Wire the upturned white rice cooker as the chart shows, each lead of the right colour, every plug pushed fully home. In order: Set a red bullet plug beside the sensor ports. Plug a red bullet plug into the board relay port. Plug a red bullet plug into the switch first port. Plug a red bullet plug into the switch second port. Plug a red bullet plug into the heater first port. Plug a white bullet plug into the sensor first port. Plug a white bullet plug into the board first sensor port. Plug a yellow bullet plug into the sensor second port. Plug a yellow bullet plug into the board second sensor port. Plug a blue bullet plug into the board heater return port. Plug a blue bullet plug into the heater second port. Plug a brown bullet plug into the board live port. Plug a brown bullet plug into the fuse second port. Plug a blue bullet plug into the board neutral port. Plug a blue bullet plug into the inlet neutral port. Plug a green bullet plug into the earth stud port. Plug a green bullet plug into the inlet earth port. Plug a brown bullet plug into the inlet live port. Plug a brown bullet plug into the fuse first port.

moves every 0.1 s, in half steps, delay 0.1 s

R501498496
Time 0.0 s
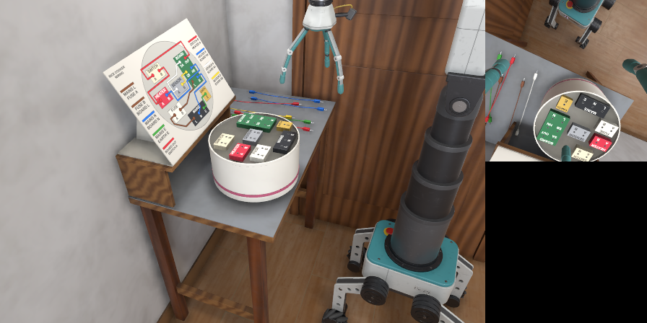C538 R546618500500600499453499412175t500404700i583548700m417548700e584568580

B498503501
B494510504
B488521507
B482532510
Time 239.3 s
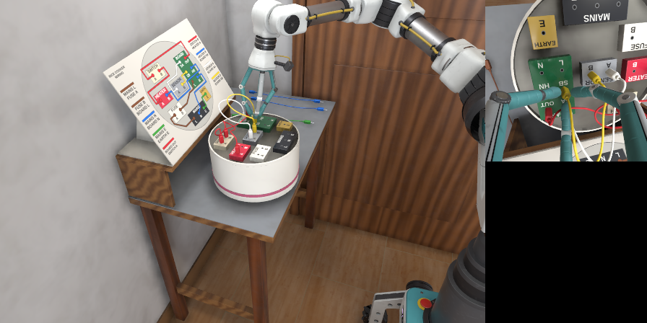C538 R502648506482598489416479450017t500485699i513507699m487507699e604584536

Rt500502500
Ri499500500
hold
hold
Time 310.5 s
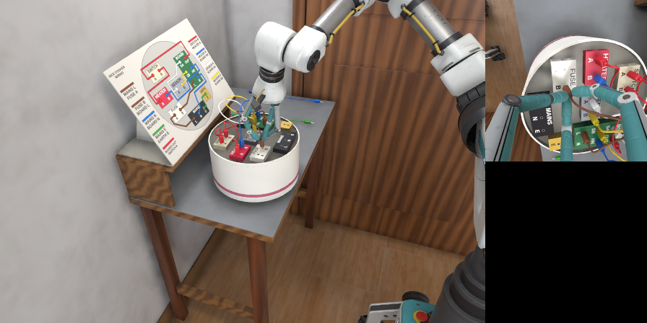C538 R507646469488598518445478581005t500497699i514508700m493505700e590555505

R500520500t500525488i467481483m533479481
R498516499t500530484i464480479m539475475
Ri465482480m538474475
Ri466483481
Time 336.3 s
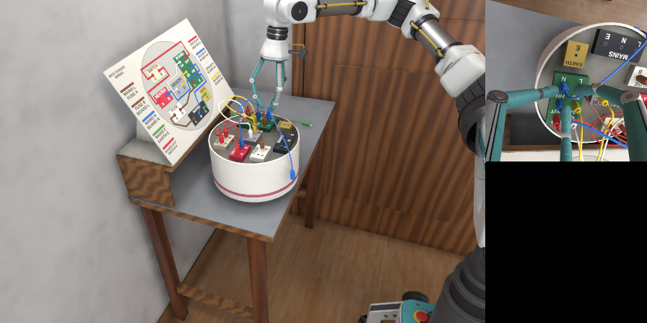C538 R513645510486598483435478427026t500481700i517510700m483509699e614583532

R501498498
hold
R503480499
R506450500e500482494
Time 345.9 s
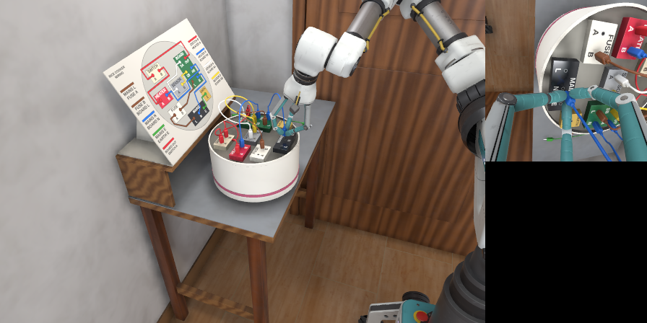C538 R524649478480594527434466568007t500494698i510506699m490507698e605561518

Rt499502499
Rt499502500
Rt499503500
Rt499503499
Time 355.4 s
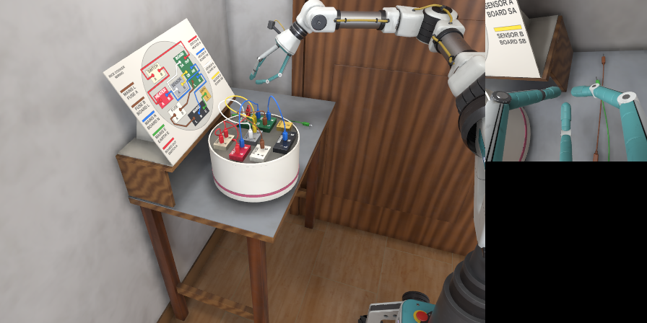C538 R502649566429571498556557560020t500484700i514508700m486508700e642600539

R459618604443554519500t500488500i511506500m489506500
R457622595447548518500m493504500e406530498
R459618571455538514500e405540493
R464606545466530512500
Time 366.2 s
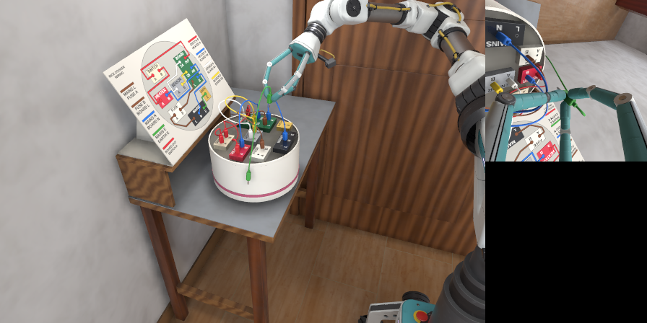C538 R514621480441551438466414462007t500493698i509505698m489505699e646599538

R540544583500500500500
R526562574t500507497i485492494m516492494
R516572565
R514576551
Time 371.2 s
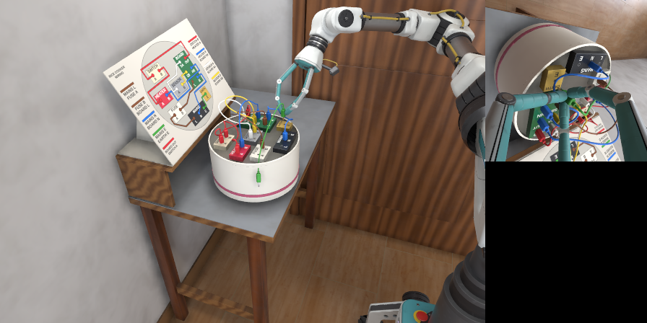C538 R525646503452571449452430447004t500495697i509503699m489503698e651604538

R509510492498500499500
R506512494
R504514495
R503512497
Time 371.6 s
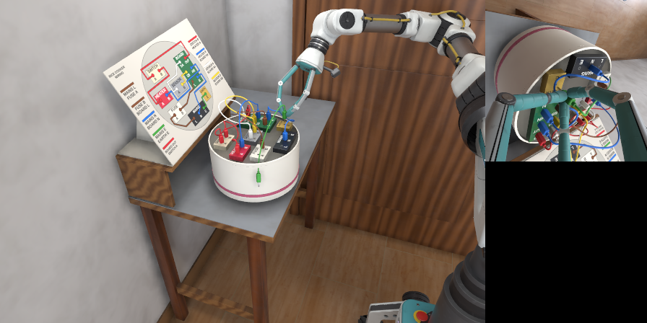C538 R526648502452571449452430447004t500495697i509503699m489503698e652605538

R503508497
R501506498
R501506498
R501506498
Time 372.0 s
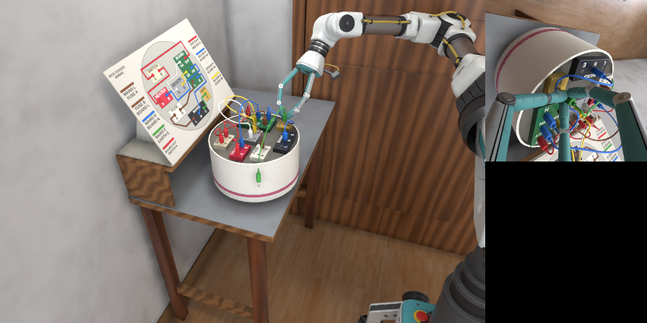C538 R526650502452571448452430448004t500495697i509502699m489503698e653606538

R501504496
hold
hold
hold
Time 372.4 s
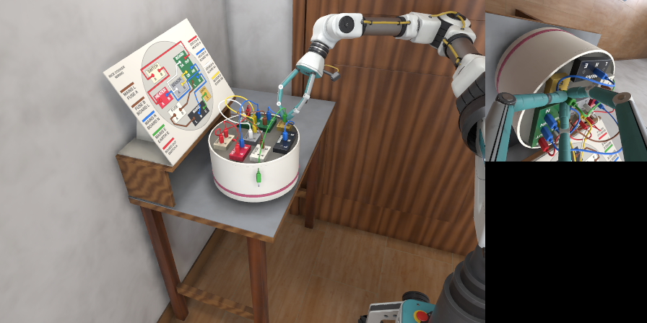C538 R526651502452571448452429448004t500495696i509503699m489503698e653606538

Rt500511496i477489490m523490490
Rt500515494i472487487m528487487
R501504498i472486486
R501506496i473487487
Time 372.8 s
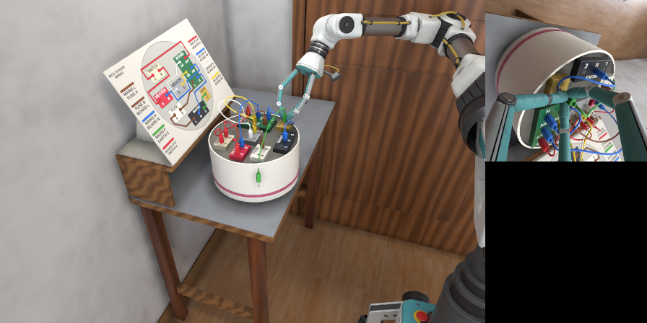C538 R526651502452571449452430448003t500497696i509503698m490503698e653606538

R501506496t500512495i474487488m526488488
R501508496t500511496i474488488
Ri475488488m525488489
hold
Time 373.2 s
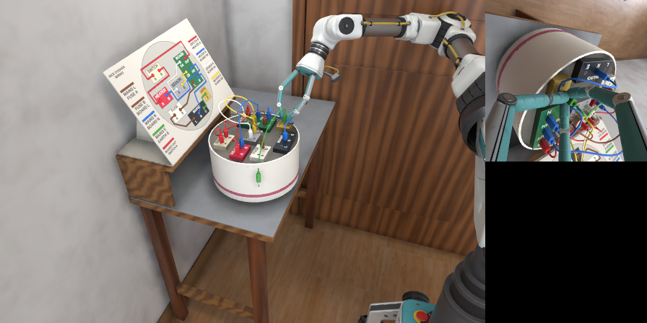C538 R526652502452571449452429448002t500498695i509503698m490503698e653606538

hold
R501500496t500505498i487494495m513494495
R503498497t500499500i500499500m501500500
Ri501500500m499500500
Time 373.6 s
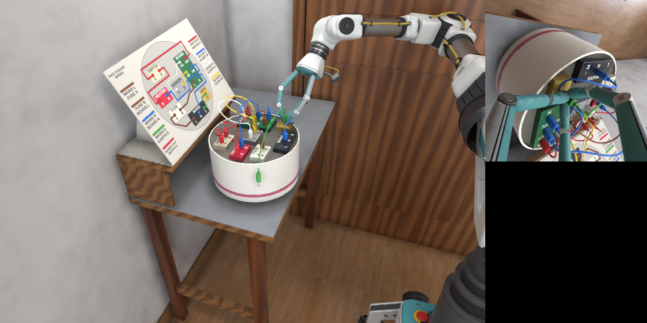C538 R526652502452571449452429448003t500498695i509503699m489504699e653606538

R501496496t500498500i501501500m499500500
R499484496505500497500t500497500i501501499m499500499
R497472495511500491500t500497500i502501499m499501499
R496460492523500480500t500497500i502502500m498502500
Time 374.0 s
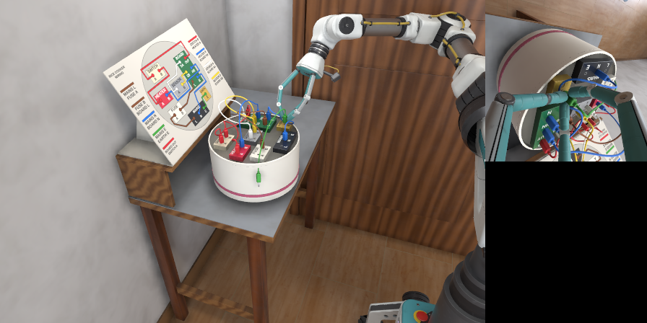C538 R526651502452572449452430447008t500495695i511504698m487504698e653606538

R495458490534500469500
R490464486542500462500t500494502i502502501m499502501e405418493
R486472485546500457500t500493504i499501501m502501501e391406486
R486480485546500458500t500496502i495499499m505499499e389404478
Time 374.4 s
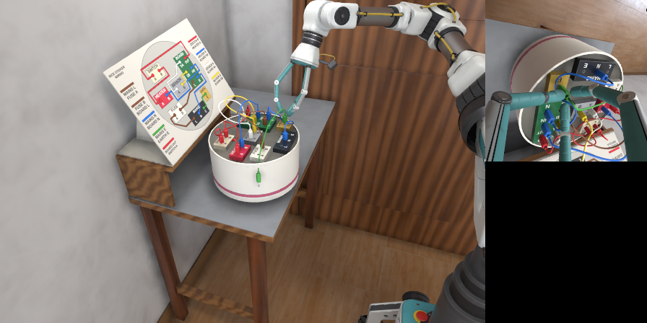C538 R526646502466587464442450436015t500490697i513506699m485507699e642599538

R488486485540500463500t500508498i484492494m516492494
R491492489527500475500t500502501i497499500m503499500
R496498492t500500502i500500502m500500502
Rt500500502i500501502m500501502
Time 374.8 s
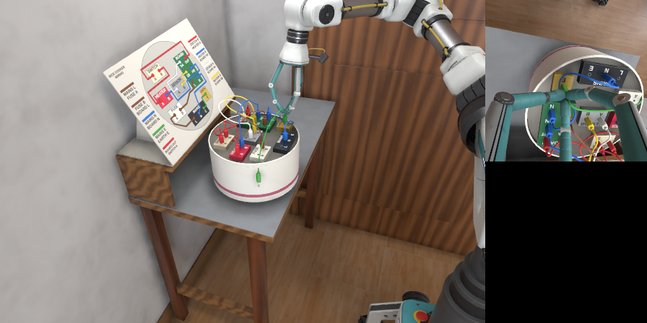C538 R525645501484597483434477428004t500491698i507503698m492504698e626584535

R503504499t500504500i497499501m503499501
R503508499t500505500i496498500m504498500
R501512498t500505500i496498500m504498500
R501518496t500505500i499500500m505498500
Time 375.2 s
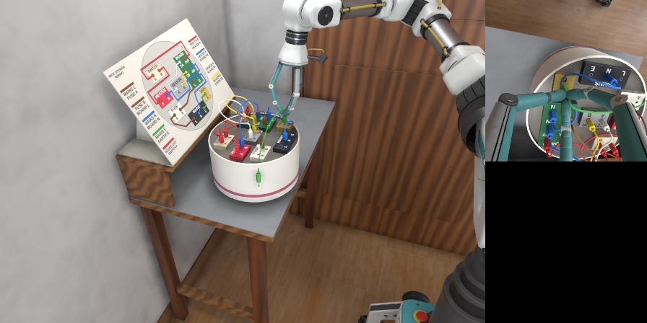C538 R525645502485598484434478428001t500494699i506503700m493504700e624584534

R501522496t500503499i495497498m505498498
R501522496t500507497i489493496m511494496
R501522498
Rm510493496
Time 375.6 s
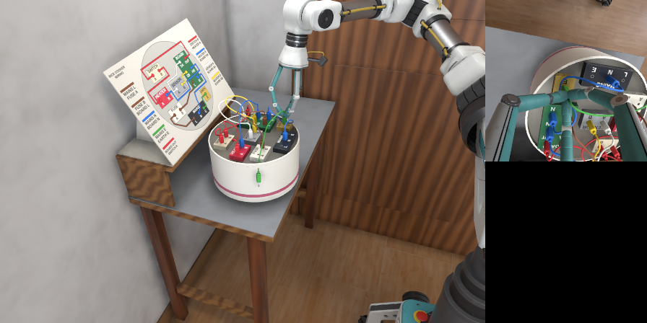C538 R525647501485597484434478428000t500497699i506504700m494505700e624585535

hold
hold
R503512499
R503506499t500502499i492496497m506496497
R503498499t500498500i497499499m502498499
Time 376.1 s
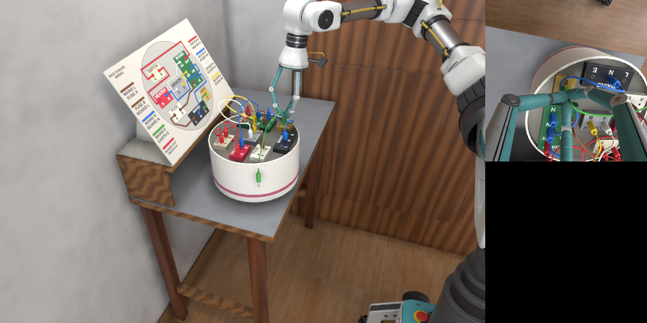C538 R525648502484597484434478428000t500497699i506503700m494504699e624585535

R501494498t500490501i505504500m494503500
R501488498t500485501i510507500m489506501
R501484498i511508500m488506501
R503480499i506504500m494503500
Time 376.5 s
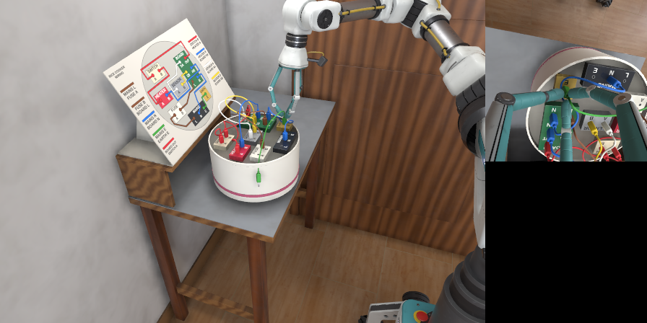C538 R525648502485598484434478428008t500490699i509505700m491506699e624585535

R503484499i501500500m500500499
hold
hold
hold
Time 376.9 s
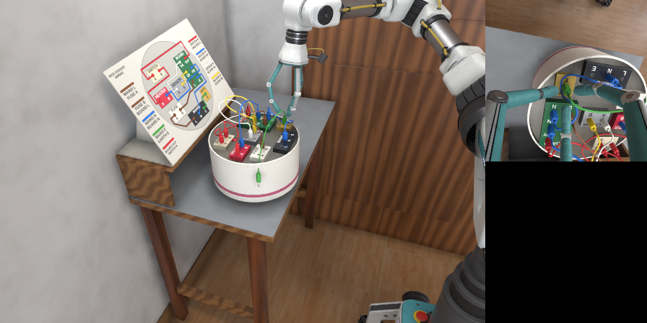C538 R525645502485598484434478428026t500481700i517510700m483510699e624584534

R505468497
R507436498500502500500e504476493
R510390495503512499500
R508368482507526498500
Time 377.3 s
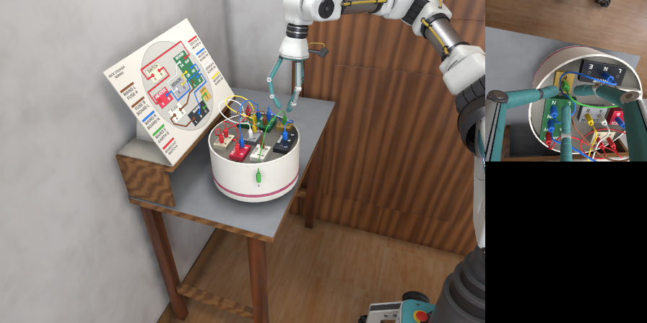C538 R526639502485598484434478428026t500481700i517509700m483510699e625583534

R493384439511548499500e472426465
R476422389515570501500e451414452
R462468356516588503500e433406437
R456500342518600508500t500497500i502501500m498501501
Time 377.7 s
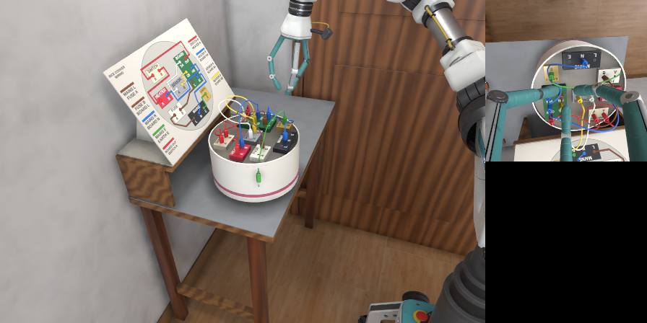C538 R524622492482598495416482449026t500481700i517509700m483510699e621571529

R456518344516606516500t500492500i507504500m493504501
R454524347516608522500t500487500i512507500m488507500e402408389
R456524350514606528500t500484500i514508500m486508500e400408369
R456524348512606534500t500483500i515509500m485509500e397416349
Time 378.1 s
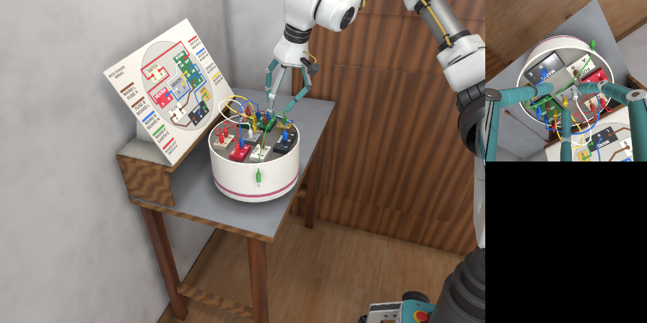C538 R517624471478597514402479496042t500472700i524513700m477513700e606555514

R456526348512604540500t500484500i515509500m485509500e385446345
R457538351510600546500t500489500
R462572369509592547500
R469604397507582547500m498501500
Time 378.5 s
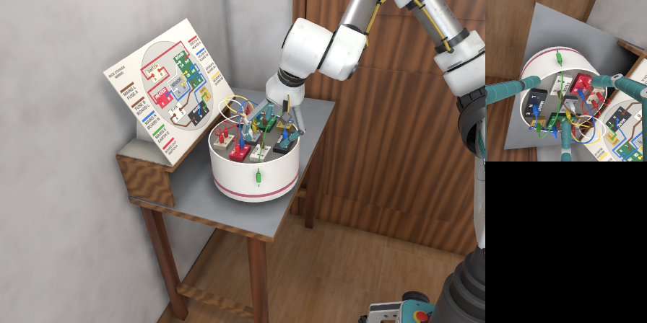C538 R508630445474588539427456552086t500451700i543525700m458525700e587543487

R483622437506562538500
R492620474503542528500e436532426
R499602496501524517500
R504578501
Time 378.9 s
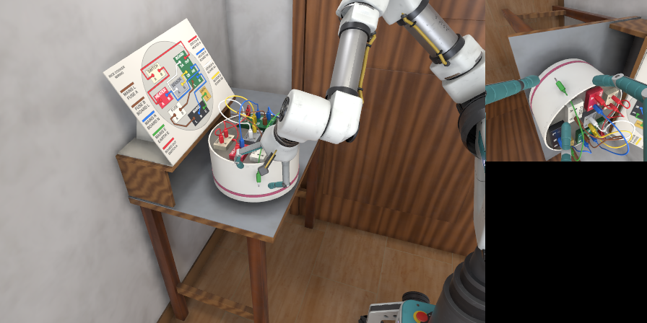C538 R504649435473581552459441570087t500450700i543525700m457525700e572545465

R504546499
hold
hold
hold
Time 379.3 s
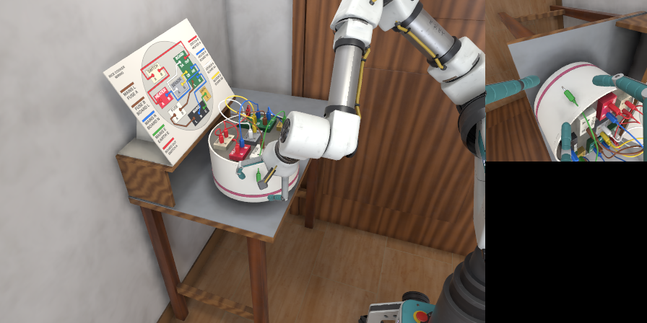C538 R505657436473581553463441572087t500450700i543525700m457525700e568548463

R501500498
hold
R499502504496504501500t500505500i495497500m505497500
R496504518487512500500t500511500i490494500m510494500
R493510533473524499500t500512500i490494500m510494500
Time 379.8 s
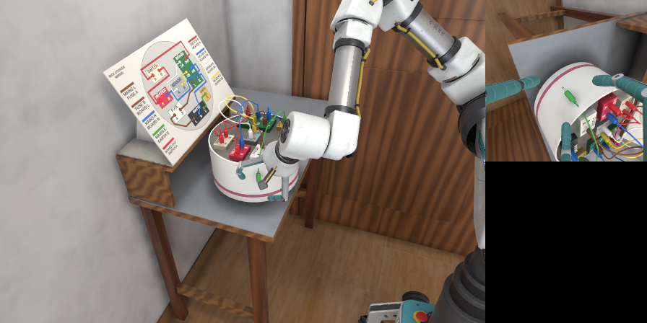C538 R504657436473581552463441572087t500450700i543525700m457525700e567548463

R491514546461536497500t500512500i489494500m510494500
R488516553453544495500t500513500i489494500m511494500
R488520555450550492500t500513500i489494500m511494500e516542603
R489524551456546492500t500513500i489494500m511494500
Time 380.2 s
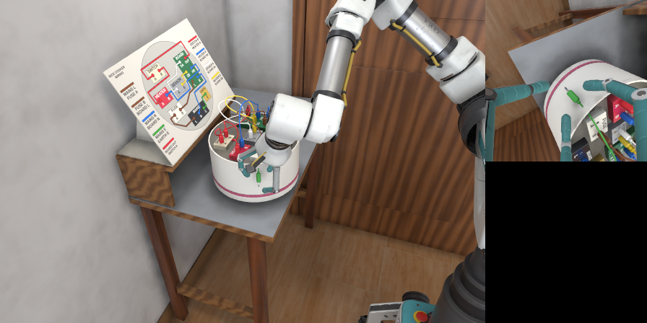C538 R504660441482590540476457587052t500468700i528516700m471517700e569552476

R492530544468534494500t500503499i497498499m503498499
R494528532482520496500t500507498i491495498m509495498
R497524522t500504500i496498500m504498500
R498516512t500509501i492495501m508495501
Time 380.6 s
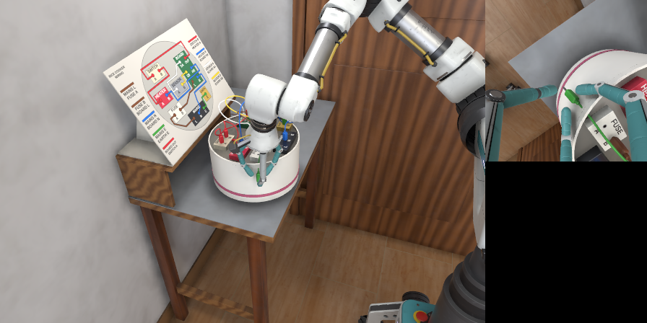C538 R502665448493597523495477597030t500479699i518511699m481511699e571558488

R498510506t500499500i500499500m500499500
Rt500506498i491495497m509494497
R500502500t500513496i483491494m517491494
Rt500518495i479489492m521488492
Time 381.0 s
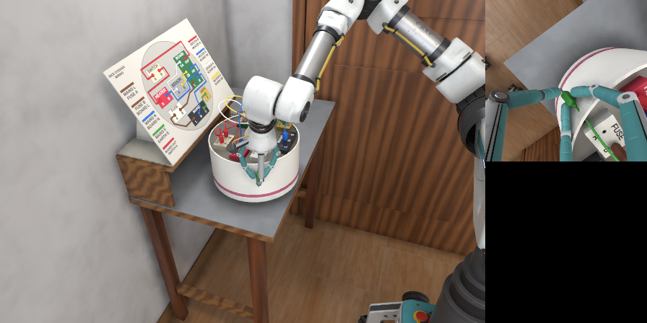C538 R502668450493597522496478597015t500485699i512506698m488507698e571560490

Rt500512496
Rt500508497i480491492m520491492
hold
R501496496
R501494496i480491491
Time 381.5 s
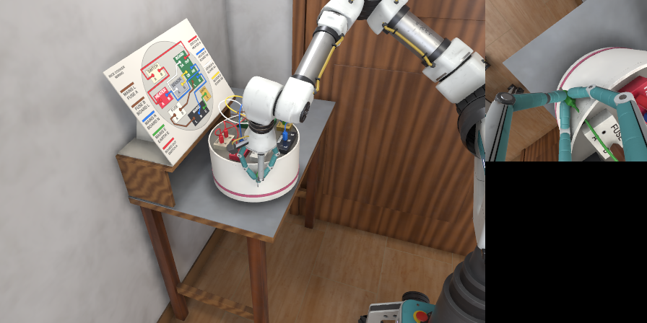C538 R502668450493597522496477597005t500494697i510504698m490504698e571560490

R501484496
R501470498
R501452498i479492491m521492491
R503438499
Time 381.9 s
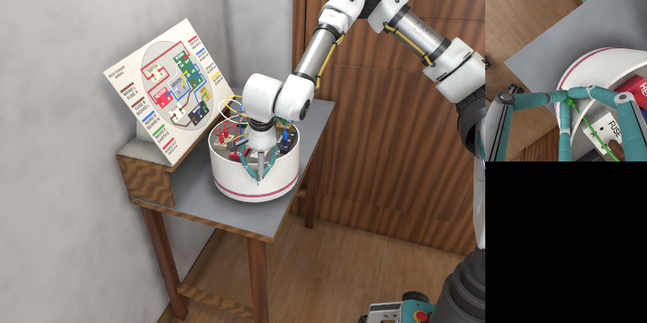C538 R502665450493597522496478597005t500494697i510503698m490503698e572559490

R503442499e514480496
R503460499
hold
Ri479493491m521493491
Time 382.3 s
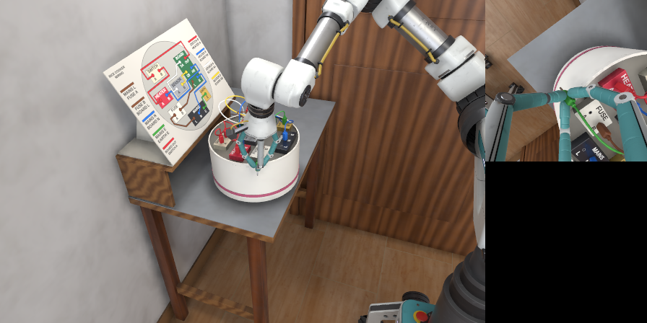C538 R502657450493597522496478597005t500494697i510504698m490503698e574556490

hold
hold
R501474496i478493491m522494491
R503448497503498499500t500506498i480494492m520495492
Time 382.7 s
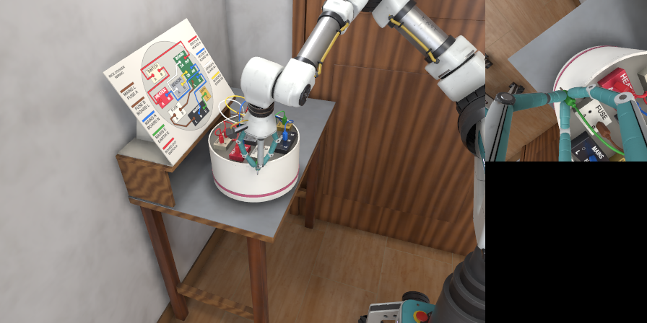C538 R502657450493597522496478597005t500494697i510504698m490504698e575555489

R509414499508494501500t500505498i481495492
R522392503515488501500i481495493m519495493
R540390513527480501500i481496493e546444482
R561400527536472499500t500504499m519496493
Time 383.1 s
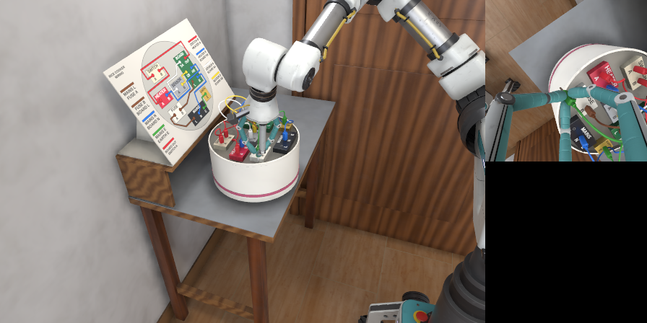C538 R504643451492596527492473596005t500494697i510504698m490504698e578551489

R576422545543468498500e557458506
R585442562544470496500e554482533
R586466582535476495500
R585484592525484496500t500503499e561520582
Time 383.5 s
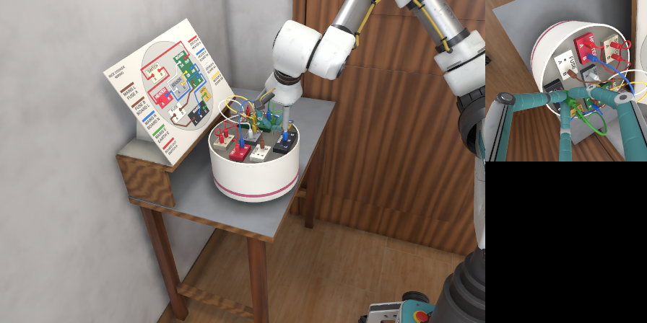C538 R515630461486588546476452584005t500494697i510504698m490504698e588543489

R583504598e564540599
R577524596507496498500i481496493e562552603
R562546584e553552587
R545558566
